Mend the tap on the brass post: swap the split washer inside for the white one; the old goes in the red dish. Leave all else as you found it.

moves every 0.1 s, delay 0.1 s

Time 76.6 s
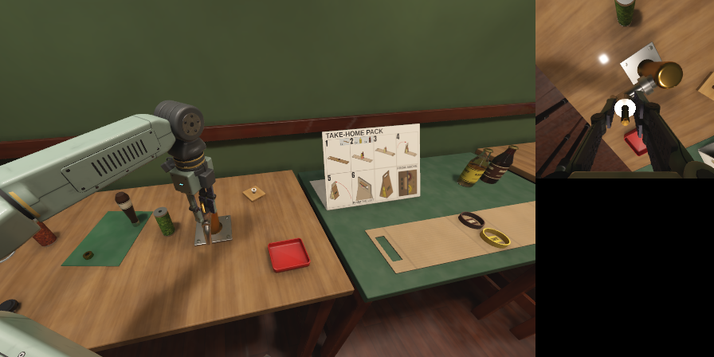C537 R459599347500600500529500596029e416548268

R501498500500444500500e501497500
R501498500500445500500e502496500
R501498500500452500500
R501498500500474500500
R500498500500491500500
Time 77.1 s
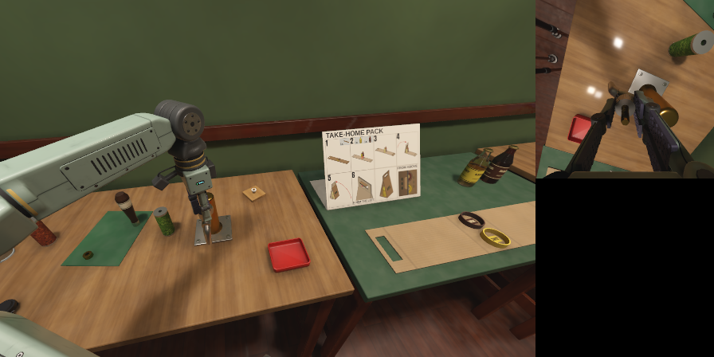C537 R459599347500600500440500580029e417547267

hold
hold
R501499500500501500510
R501500500500505500500
R500500500500523500500
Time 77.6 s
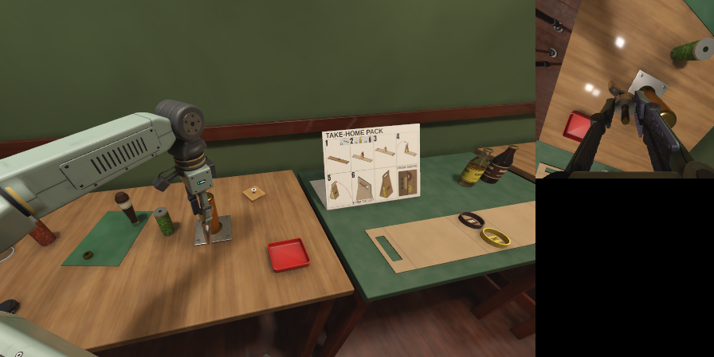C537 R459599347500600500439500579033e417546267

R499501500499543500500e493520507
R499501500499553500500
R500501500500556500500
R500500500500556500500
R500500500500556500500e498510504
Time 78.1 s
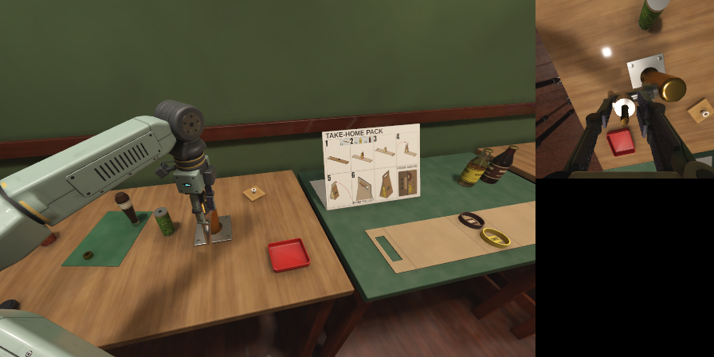C537 R459599347500600500517500599039e414554270

R500500501500556500500e499504501
R500500500500555500500e501497499
R500500500500556500500e500499499
R500500500500556500500e500502502
R500500500500557500500e500499500
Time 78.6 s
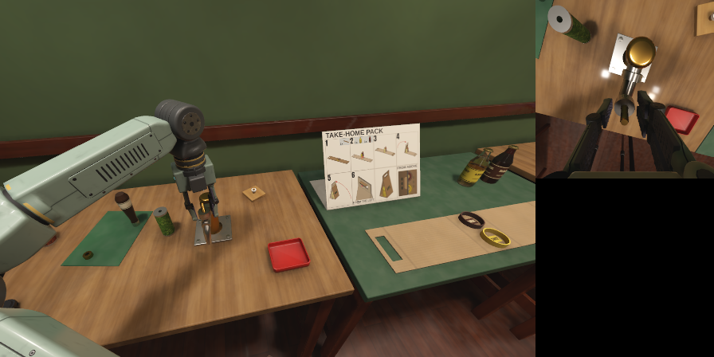C537 R459599347500600500593500537039e414556271

R500500500500556500500
R500500499500556500500e500498498
R500500500500556500500
R500500500500557500500e500499499
R500500500500556500500e500499499
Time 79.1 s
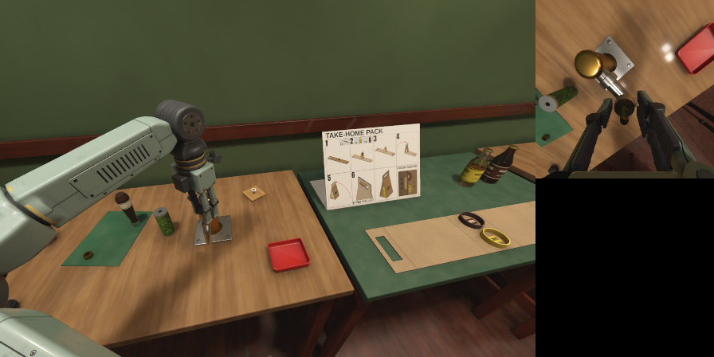C537 R459599347500600500579500439039e414557271

R500500500500555500500e500499499
R500500500500556500500e500499499
R500500500500556500500
R500500500500557500500e500499499
R500500500500555500500e500499499
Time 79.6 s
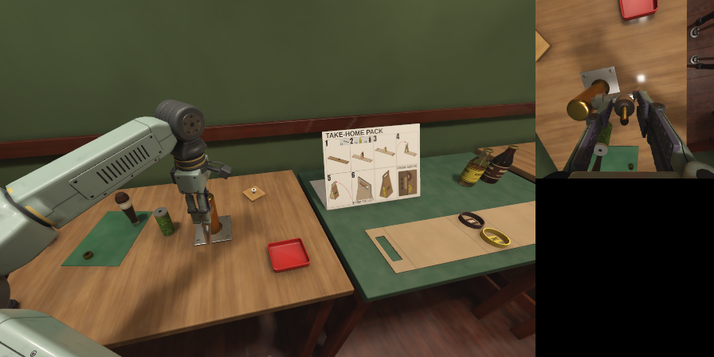C537 R459599347500600500489500401039e414558271

R500500500500556500500e501496499
R500500500500557500500e500500500
R499500500500556500500e500499499
R500500500500555500500e500500500
R500500500500555500500
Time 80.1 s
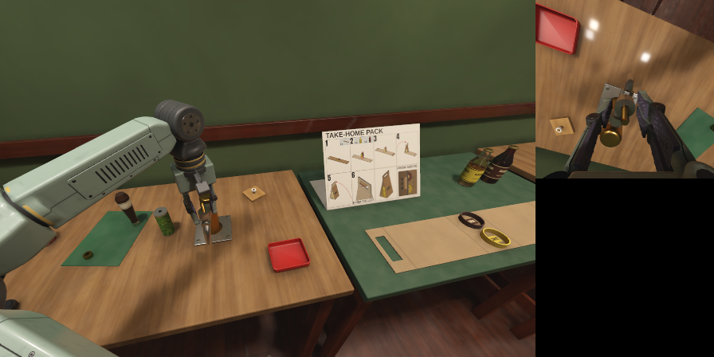C537 R459599347500600500410500457039e414557271

R500500500500557500500
R500500500500553500461e498516507
R500500500500533500500
R500500500500509500500
R500500500500481500500
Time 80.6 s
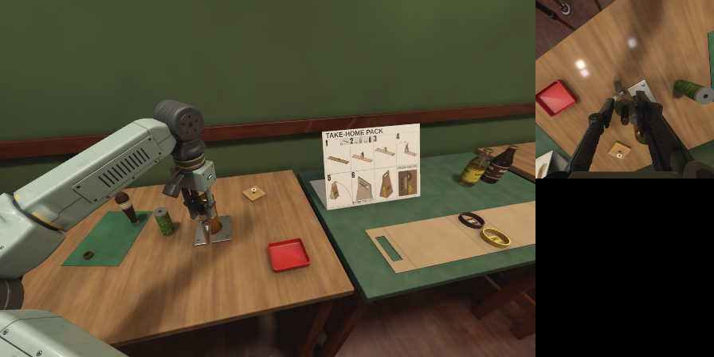C537 R459599347501600500406500535030e413563273

R500500500500459500500
R500500500500449500500
R500500500499447500500e505479495
R500500500499448500500
R500500500500447500500
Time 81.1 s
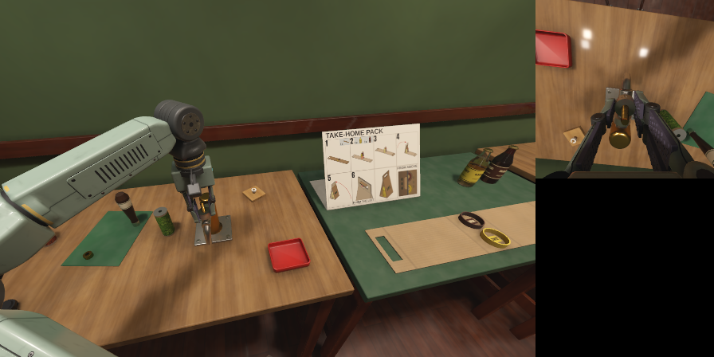C537 R459599347501600500408501460029e414557271

R500500500500448501500
R500500500500447501500
R500500500500446500500e502493497
R500500500500446500500e501498500
R500500500500448500500e499503502
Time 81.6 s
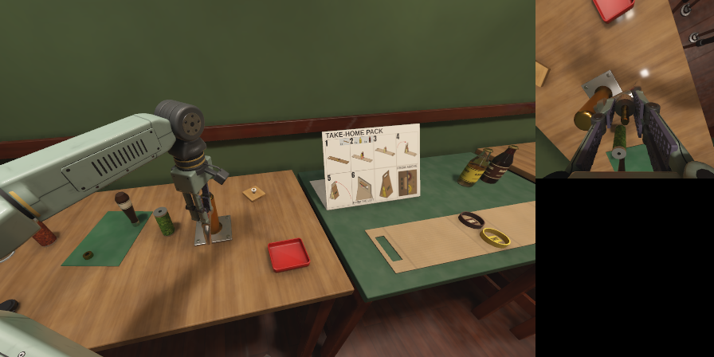C537 R459599347500600501480500402029e416548268

R500500500500448500500e500501501
R500500500500448500500e499503501
R500500500500448500500
R500500500500447500500e499501499
R500500500500446500500e500500500
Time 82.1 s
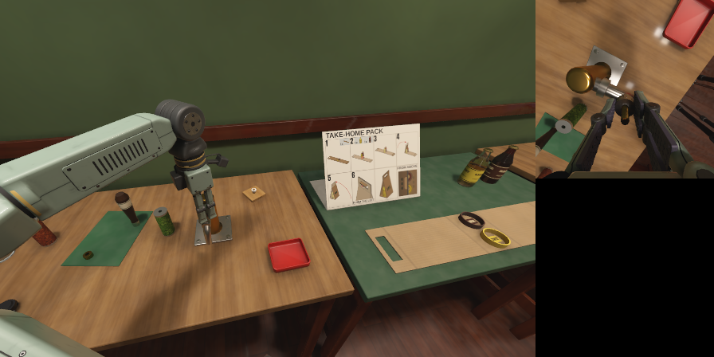C537 R459599347500600500568500427029e416548268

R500500500500447500500e498505501
R500500500500447500500e500499499
R500500500500448500500e500500499
R500499500500447500500e500499499
R500499500500447500500e499502500
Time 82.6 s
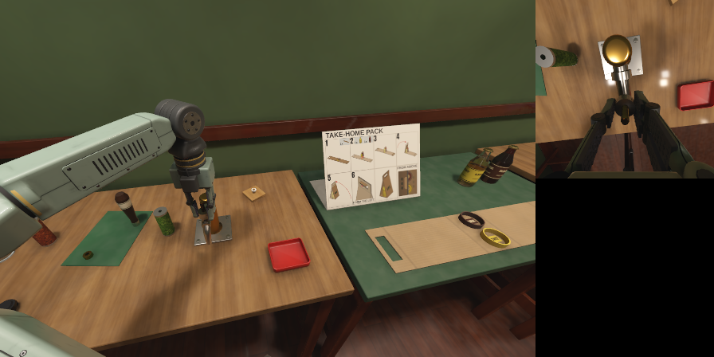C537 R458599347500600500599500515029e416548268

R501498500500448500500e500499500
R501498500500447500500e501496498
R501498500500452500500e500500500
R500498500500469500500
R500498500500488500500
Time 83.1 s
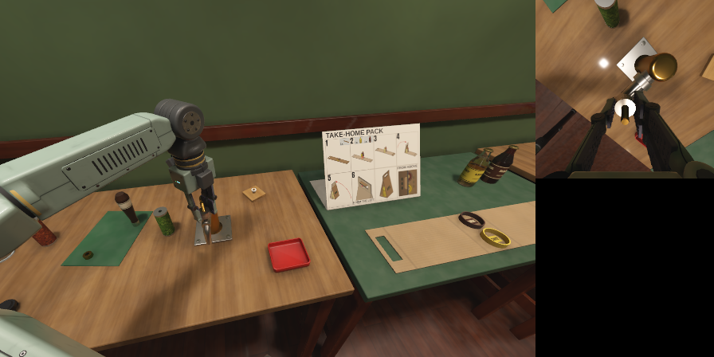C537 R459599347500600499550500587029e416548268

hold
hold
R501499500500500500510
R501500500500504500500
R501500500500522500500
R500501500500540500500
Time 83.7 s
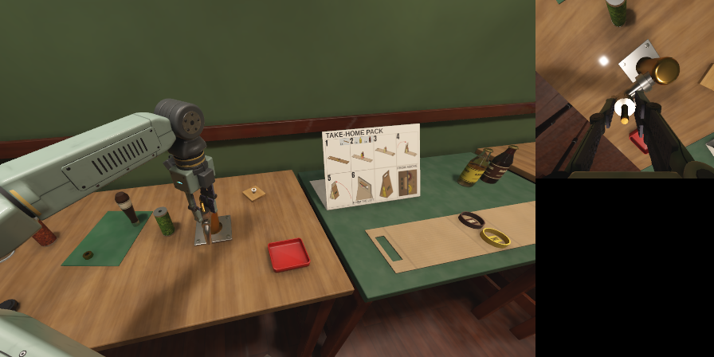C537 R459599347500600500548500588034e416548268

R500501500500550500500e494521507
R500500500500552500500
R500500500500553500500e497511503
R500500500500552500500e500502501
R500500500500552500500e500501501
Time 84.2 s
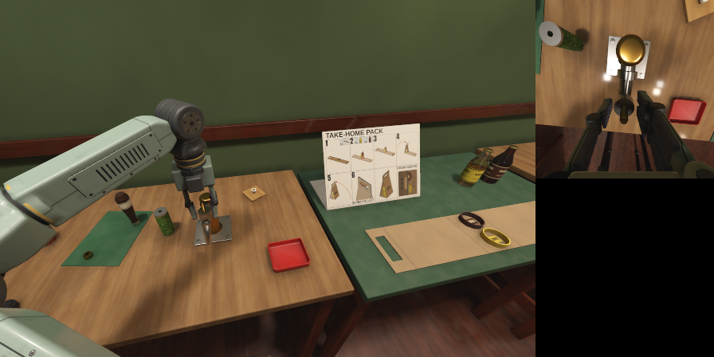C537 R459599347500600500598500521039e414557271

R500500500500552500500e500498499
R499500500500552500500
R500500500500552500500e500501500
R500501500500553500500e500499499
R500500500500553500500e500500500
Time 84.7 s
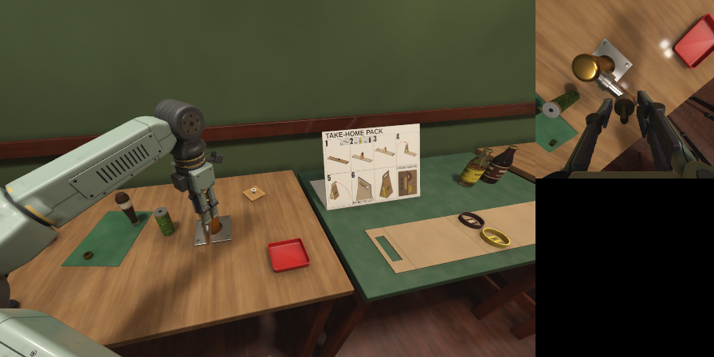C537 R459599347500600500574500433039e414557271

R500500500500553500500e500498499
R500500500500552500500
R500500500500552500500e501497499
R500500500500552500500e500499499
R500500500500552500500e499504501
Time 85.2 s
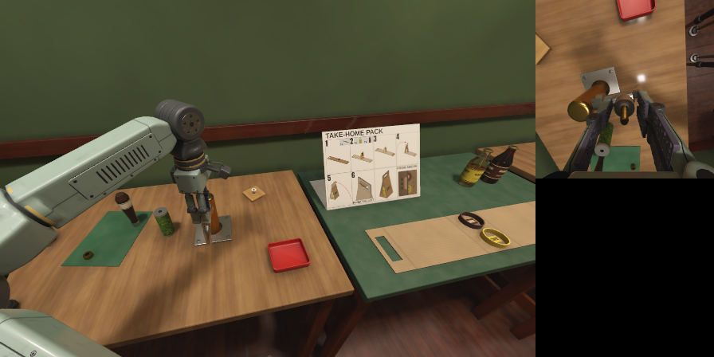C537 R459599347500600500487500401039e414557271

R500500500500552500500e500500500
R500500500500553500500
R500499500500552500500e501496499
R500500500500553500500e500498499
R500500500500553500500
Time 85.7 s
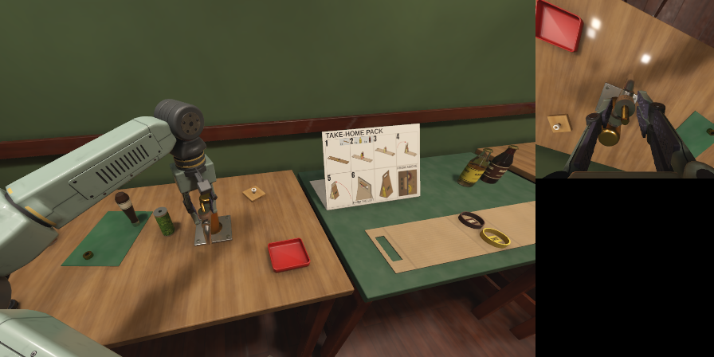C537 R459599347500600500412500453039e414558271

R500501500500553500500
R500501501500549500461e499509504
R500500500500532500500
R500499500500507500500
R500500500500479500500e502490497
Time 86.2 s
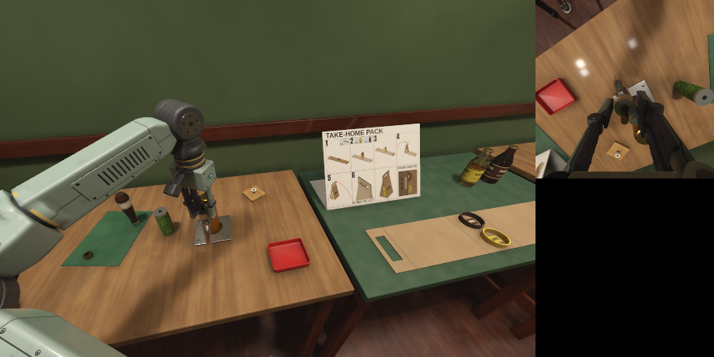C537 R459599347500600500406500534033e413561273

R500500500500458500500
R500500500500447500500
R500500500500445500500
R500500500500445500500
R500500500500446500500e507477493
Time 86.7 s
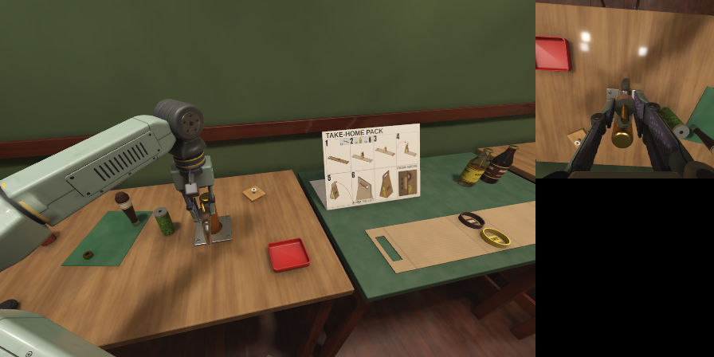C537 R459599347500600500406500465029e414554270

R500500500500446500500e503490497
R500500500500445500500
R500500500500445500500e500502502
R500500500500445500500e500501501
R500500500500445500500e500500501
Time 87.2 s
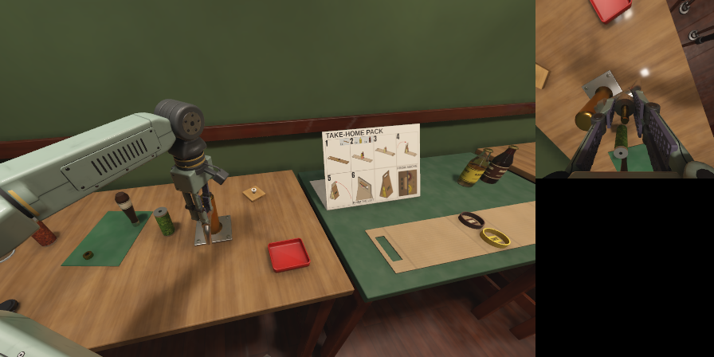C537 R458599347500600501478500403029e416548268

R500500500500445500500e501497500
R500500500500446500500e500501501
R500500500500446500500e500500499
R500500500500445500500e500501501
R500500500500446500500e500500500
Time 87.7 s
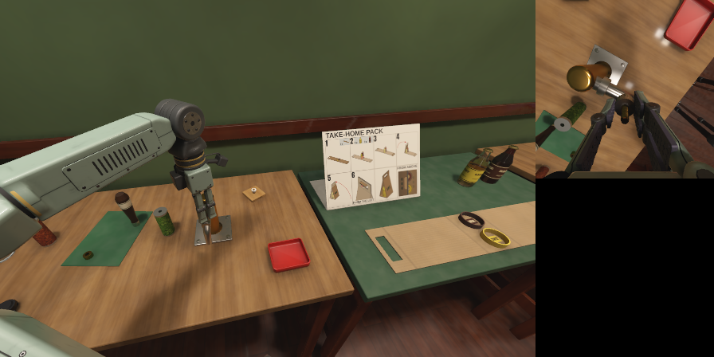C537 R458599347500600500570500429029e416548268

R500500500500446500500e499502500
R500500500500444500500e500500500
R500500500500445500500e499501500
R500500500500444500500e500499499
R500500500500445500500e500501500
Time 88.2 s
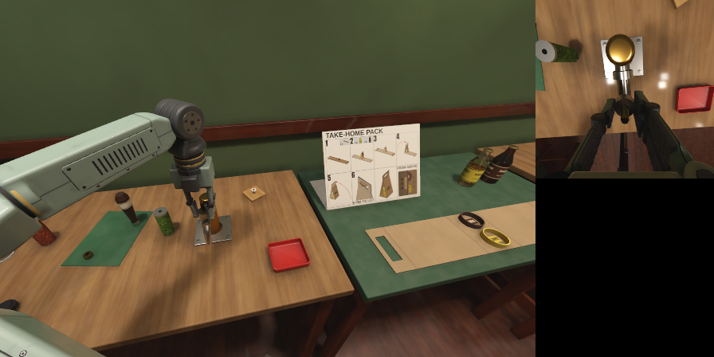C537 R458599347500600500598500520029e416549268

R500500500500445500500e500500500
R501500500500445500500e499502500
R500499500500445500500e500500500
R500499500500446500500e502495498
R500499500500445500500e501497499
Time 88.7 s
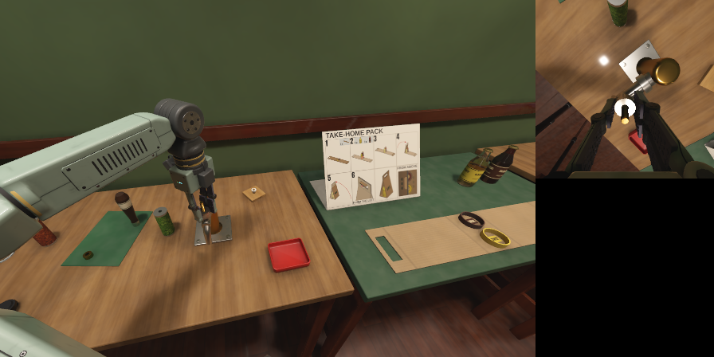C537 R459599347500600499536500593029e416549268

R501498500500446500500e502494498
R501498500500450500500e503492498
R501498500500467500500e502495499
R500498500500487500500
hold
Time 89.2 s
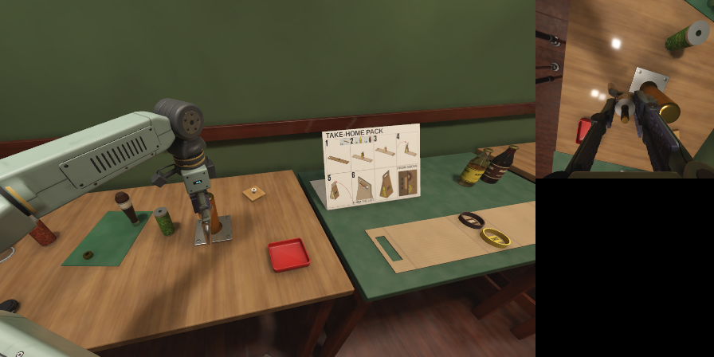C537 R459599347501600500452500588029e417546267

hold
R501499500500500500510
R501500500500504500500
R500500500500522500500
R499501500500542500500
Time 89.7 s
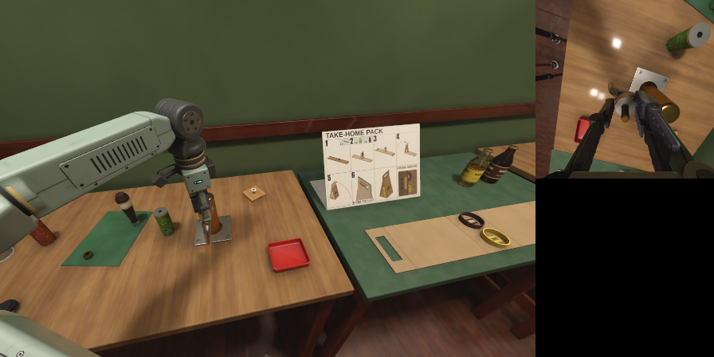C537 R459599347501600500455500589036e417546268

R499501500500553500500e493522507
R500500500500554501500
R501500500500554501500
R501500500500554500500e498510504
R500500500500555500500e499505502
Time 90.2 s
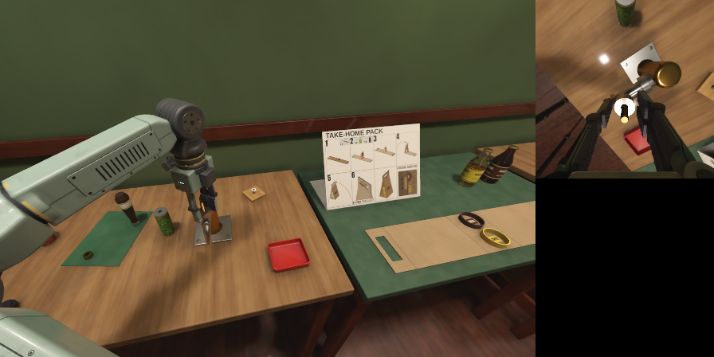C537 R459599347500600500546500589039e414556271

R499500500500556500500e499504501
R500500500500555500500e501497500
R500501500500555500500
R500500500500554500500e500499499
R500500500500554500500e500500500
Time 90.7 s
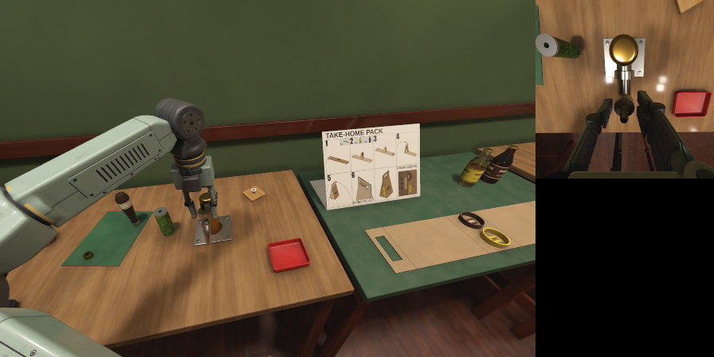C537 R459599347500600500600500508039e414557271

R500500500500555500500e501496499
R500500500500554500500e500499499
R499500500500555500500e500502501
R500500500500555500500e500500500
R500500500500555500500
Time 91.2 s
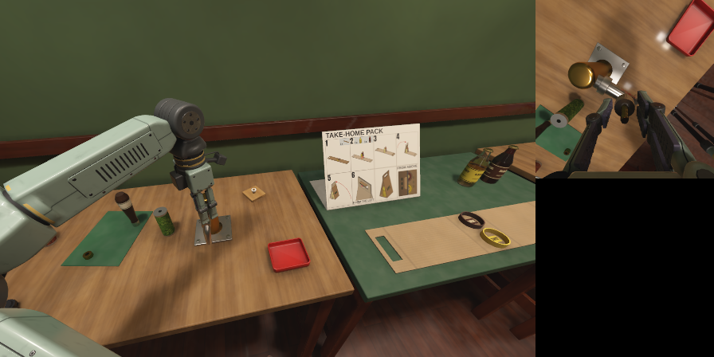C537 R459599347500600500561500421039e414557271

R500500500500555500500e501496499
R500500500500554500500
R500500500500554500500e500498499
R500500500500555500500e500500500
R500500500500555500500e500501500
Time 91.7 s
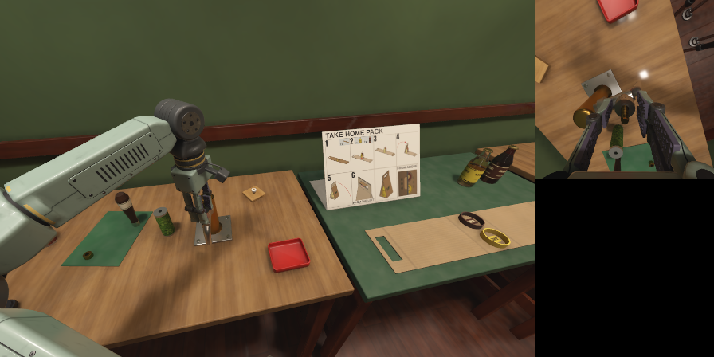C537 R459599347500600500467500406039e414557271

R500500500500556500500e501498500
R500500500500554500500e500499500
R500500500500554500500e500497498
R500500500500555500500
R500500500500554500500
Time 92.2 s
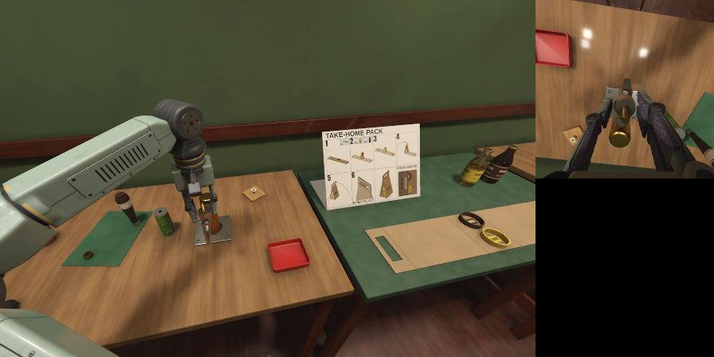C537 R459599347500600500402500478039e414557271

R500500500500551500461e498514506
R500500500500533500500
R501500500500508500500
R501500500500479500500
R501500500500456500500
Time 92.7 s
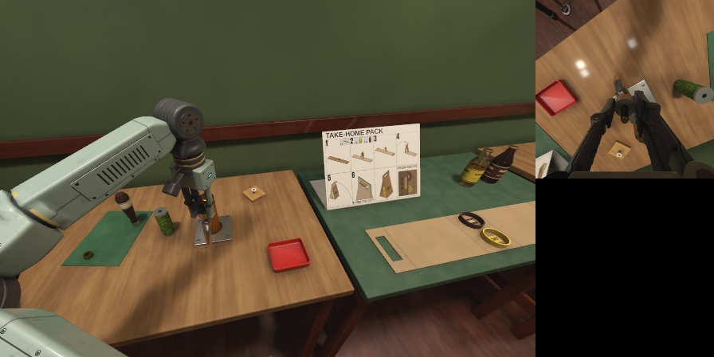C537 R459599347500600500405500530029e413561273

R501500500500445500500
R501500500500443500500
R501500500500443500500
R501500500500444500500e507476493
R501500500500443500500e505485496
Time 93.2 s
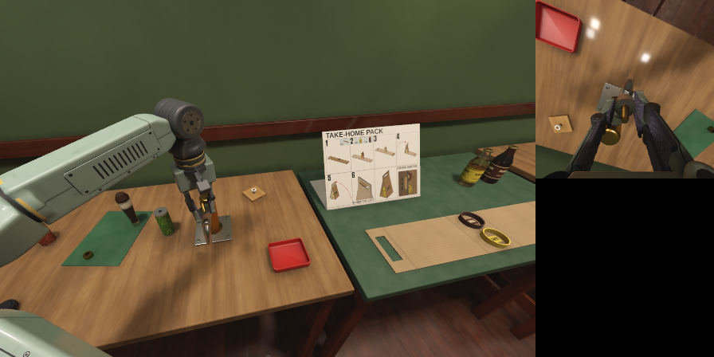C537 R459599347500600500422500438029e415553270

R501500500500443500500e502494498
R501500500500443500500e500500501
R500500500500444500500e500499500
R500500500500443500500e500501501
R500500500500443500500e501499500
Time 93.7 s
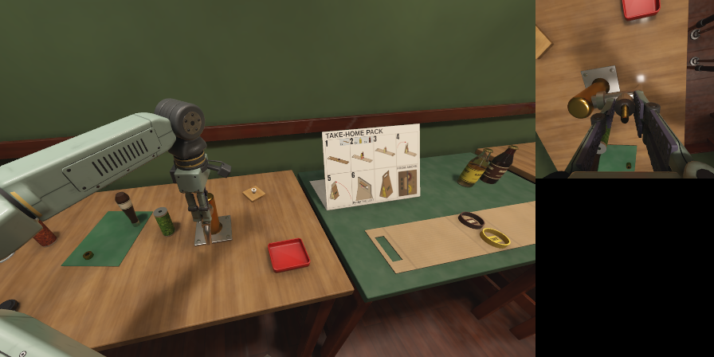C537 R459599347499600500513500401029e416549268

R501500500500444500500e500500500
R500499500500443500500e500499500
R500499500500444500500e499501500
R500499500500443500500e500499499
R500498500500445500500e500500500
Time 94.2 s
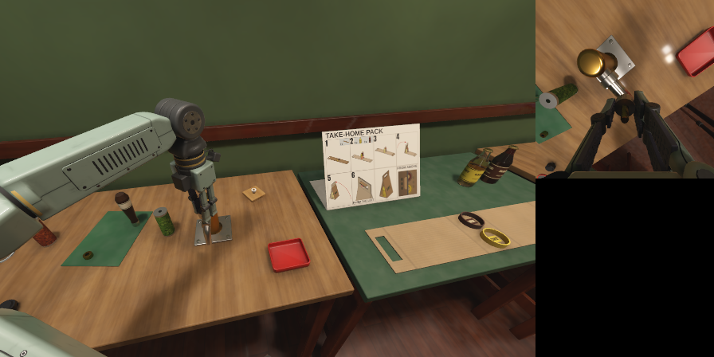C537 R459598347500600500591500460029e416549269

R500499500500446500500e500500499
R500499500500466500500
hold
hold
hold
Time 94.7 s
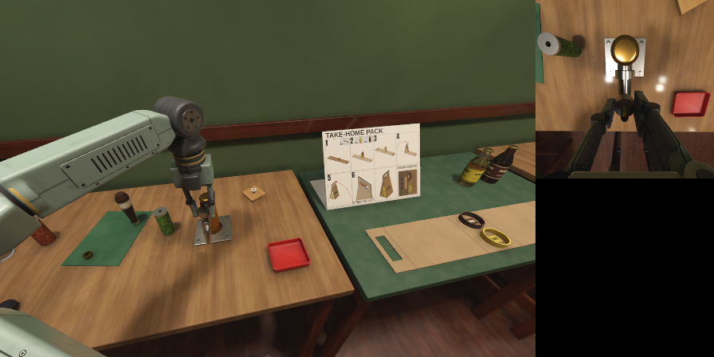C537 R459598347500600499598500519029e416548268

R500498500
R500495500500501500500
R500490500500507500500
R500486500500515500500
R500481500500519500500
R500477500500519500500
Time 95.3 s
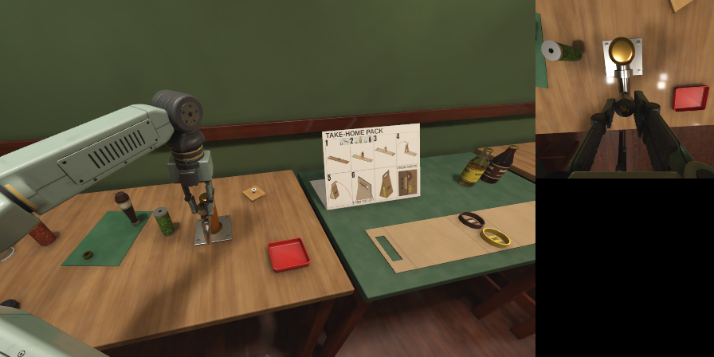C537 R458594347500600500600500509029e417547269

R501477500500519500500
R500481500500519500500
R493484500500518500500
R485486499500518500500
R473494497500519500500
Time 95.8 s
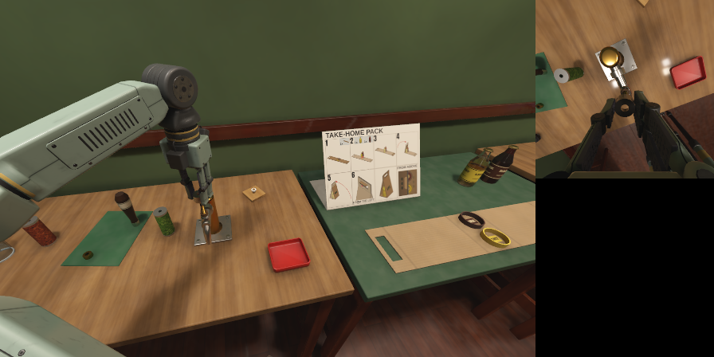C537 R458583347500600500597500474029e417547270

R462503496500519500500
R455511496500519500500e492507480
R453517496500519500500e492508479
R454520495500519501500e494506480
R454523495500519501500e495505481
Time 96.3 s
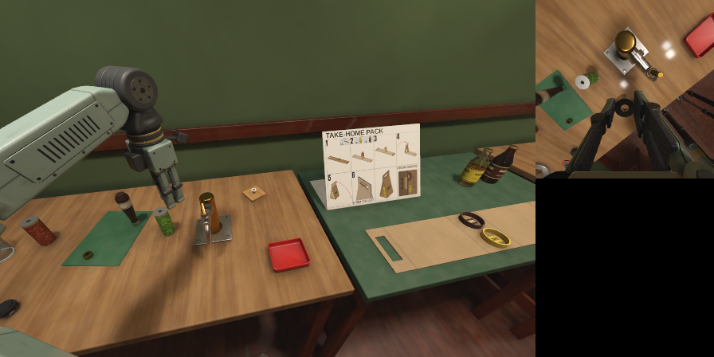C537 R438586345500600500582500443029e413552263

R455524496500519501500e494510484
R457525496500519500500e493516488
R457528496500519500500e496509487
R457529496500519501500e497508489
R459530496501519501500e495515493
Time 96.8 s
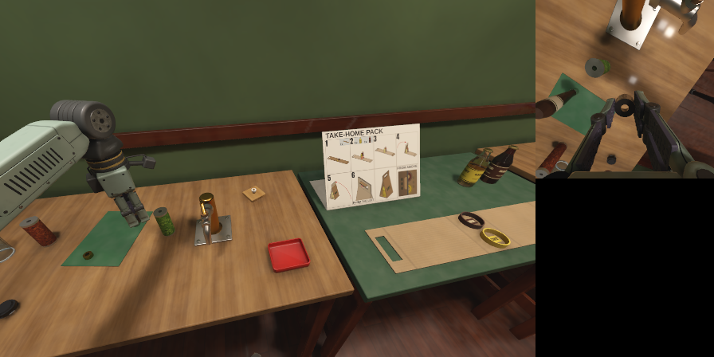C537 R414599343501600499557499418029e411557255

R461532496501519500500
R462535496500519500500
R465536497500519501500
R472536498500519501500
R478535498500519501500
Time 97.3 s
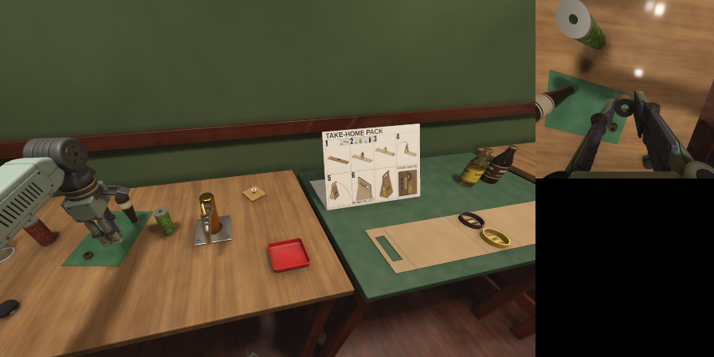C537 R394617341500600500526500403029e408568253

R486529499501519501500
R493525499501519500500
R497518500500519500500
R499514500500517500500
R500511500500511500500
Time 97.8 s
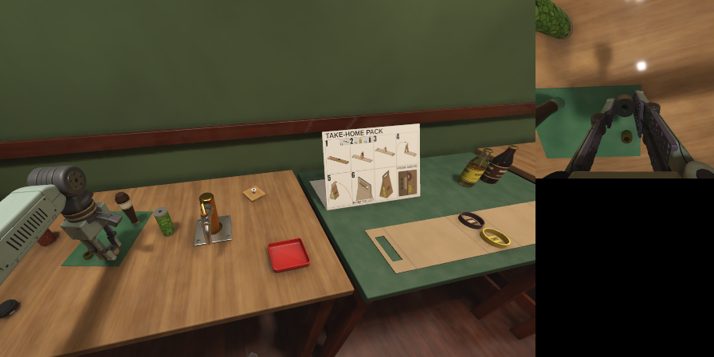C537 R387632341500600500491500400029e407576253

R501510500
R501506500
R500504500
hold
hold
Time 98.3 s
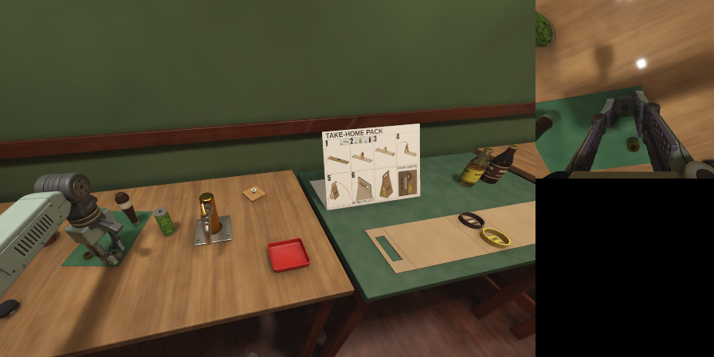C537 R387636341500600500481500402029e407578252

R500500500
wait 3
R500500500500500500510
hold
R500501500
hold
hold
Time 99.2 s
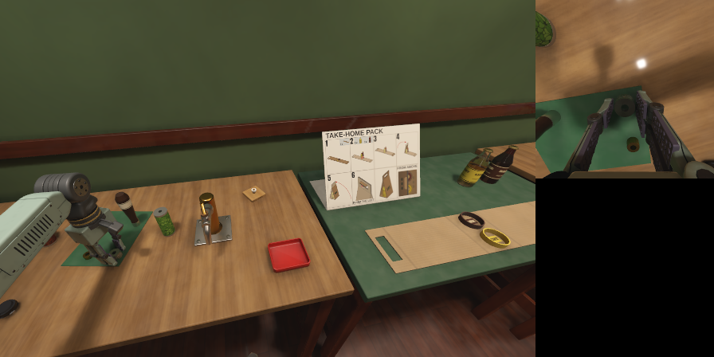C537 R387636341500600500481500402039e407578252

hold
R500498500
R500494500
R500489500
R500485500
R500481500500500500497
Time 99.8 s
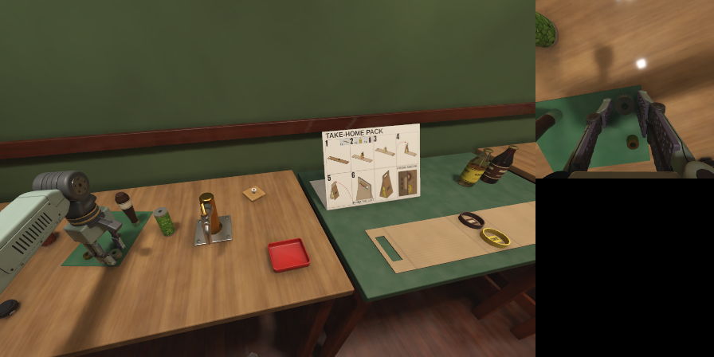C537 R387634341500600500481500402039e407577252

R502478500
R507474501
R515469502
R523465502
R530464503
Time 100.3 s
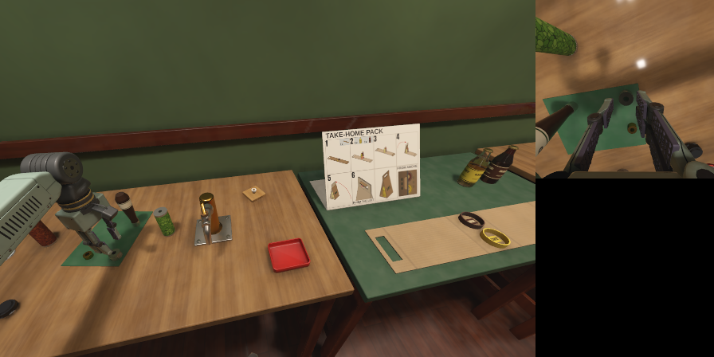C537 R390621341500600500481500402036e407570253

R535464503
R538466504
R540469504
R541471504
R543471504
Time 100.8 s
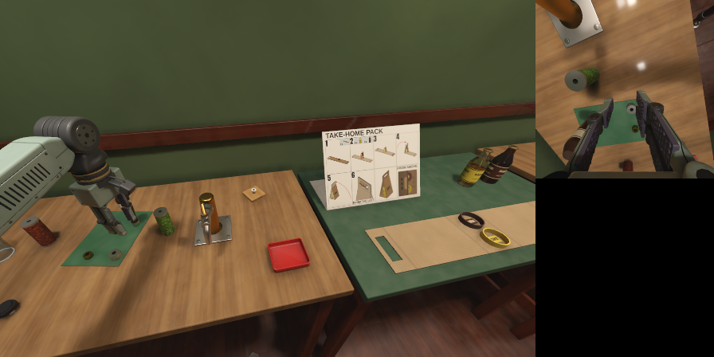C537 R408603343500600500482500402036e409560254

R543473504
R544475505
R546477505
R547479505
R546482505
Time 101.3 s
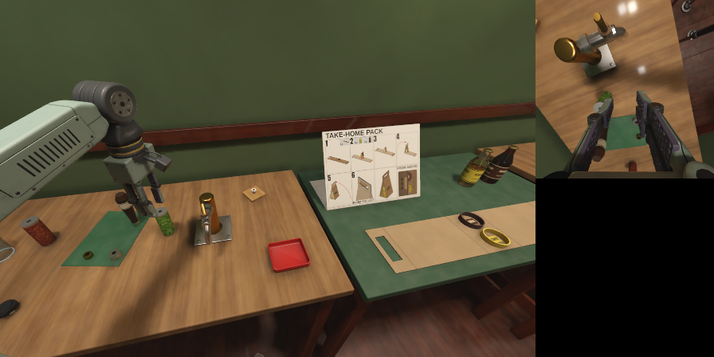C537 R432589345500600500481500402036e413551259

R546485504
R544490504
R536498504
R525507503
R515514501
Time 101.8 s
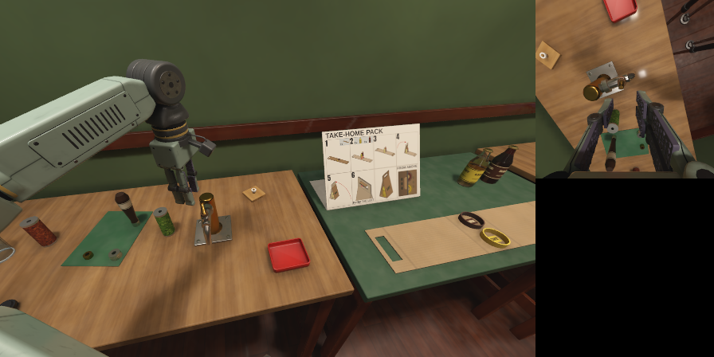C537 R455582347500600500481500402036e418545268

R506516500
R502518500
R499521500
R500522500
R500518500
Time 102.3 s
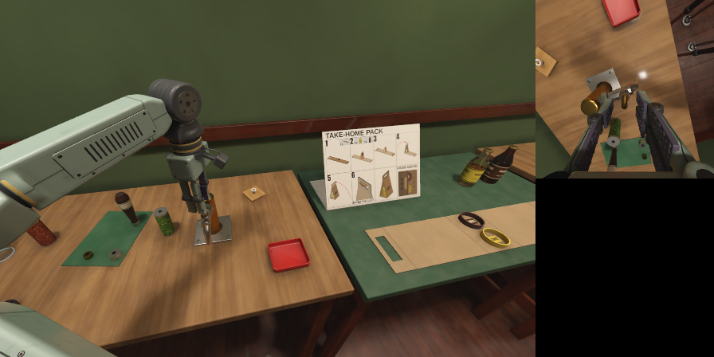C537 R459591347500600500481500402036e417548269

R500514500
R500508500
R500505500
hold
hold
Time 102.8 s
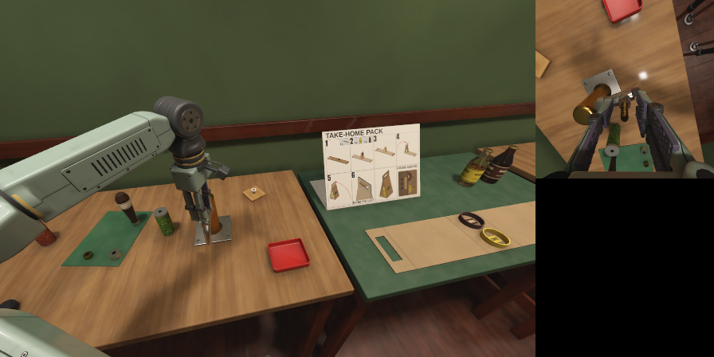C537 R459598347500600500481500402036e415551269

hold
R500500500500500500476
R500500501
hold
hold
hold
